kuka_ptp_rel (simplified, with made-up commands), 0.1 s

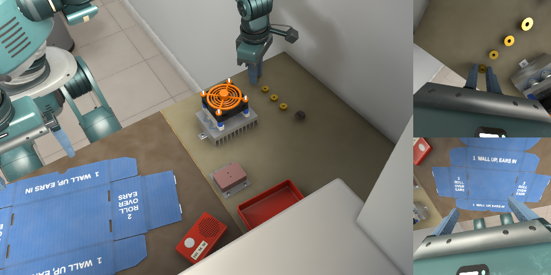R joints 102 12 -84 92 -78 98 -99, 417 13 988, 0 0 -100, 0 -100 0, 110. L joints 95 103 -106 105 86 -79 35, 297 543 812, 1 0 -100, 53 -85 0, 18. Torso joints 311. Base. Camera 872 147 1459, -57 23 -79, 49 86 -10

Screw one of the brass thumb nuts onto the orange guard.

L: PTP_REL {A1 0.66, A2 0.41, A3 2.97, A4 0.44, A5 0.79, A6 -3.41, A7 -1.95}
L: GRIP(15.4)
